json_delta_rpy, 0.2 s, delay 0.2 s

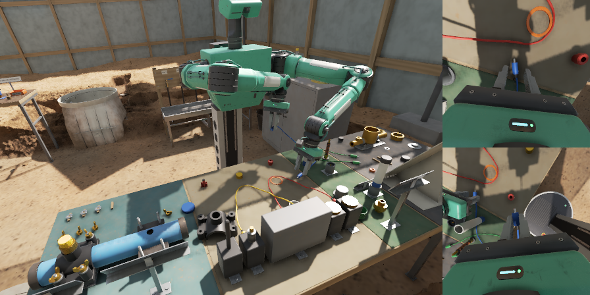R 357 62 176, 19 -23 -95, -76 -65 0, 14. L 544 102 37, 4 -24 -97, -99 -17 0, 36. Base. Camera 1183 -464 642, -82 26 -51, 33 94 -6

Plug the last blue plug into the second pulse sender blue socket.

{"right": {"grip": 0.00}, "left": {"position": {"x": 0.0, "y": 0.9, "z": -8.3}}}
